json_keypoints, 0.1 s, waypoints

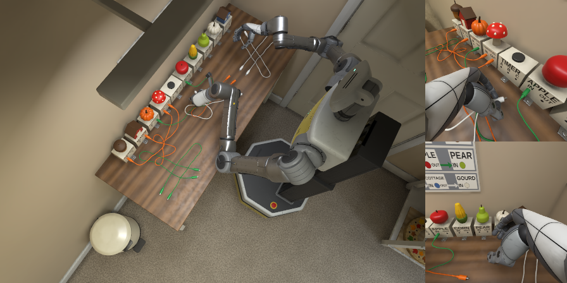R 599 -272 173, 18 51 -84, 94 -34 0, 40, tips 14 23 134, 25 79 135, 6 79 135, -11 80 131. L 653 41 48, 36 -44 -83, -40 -87 29, 0, tips 18 -40 122, 19 -60 123, 7 -48 68, -11 -46 60. Base. Camera 274 631 1513, 11 -27 -96, -84 -54 6
{"right": {"points": [576.7, -334.0, 273.7, 570.8, -262.2, 173.2, 626.9, -282.4, 173.2], "thumb": [14.0, 22.9, 134.2], "index": [24.7, 78.6, 135.2], "middle": [6.5, 78.9, 135.2], "ring": [-11.3, 79.6, 131.4]}, "left": {"points": [610.3, 93.9, 147.5, 648.9, 32.5, 51.4, 657.0, 49.8, 45.6], "thumb": [17.9, -39.8, 121.7], "index": [19.3, -60.3, 122.6], "middle": [6.7, -48.3, 67.8], "ring": [-10.8, -46.4, 60.0]}, "base": [0.0, 0.0, 0.000]}

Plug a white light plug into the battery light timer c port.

{"right": {"points": [576.5, -332.7, 274.5, 571.4, -262.0, 173.3, 626.8, -281.9, 173.8], "thumb": [13.9, 23.2, 134.2], "index": [24.7, 78.7, 135.2], "middle": [6.5, 78.2, 134.8], "ring": [-11.3, 79.5, 131.4]}, "left": {"points": [638.0, 92.7, 135.9, 692.7, 42.7, 41.0, 695.0, 61.5, 34.5], "thumb": [20.4, -61.6, 110.9], "index": [23.6, -41.5, 110.9], "middle": [6.7, -47.0, 69.4], "ring": [-10.7, -45.6, 60.6]}}
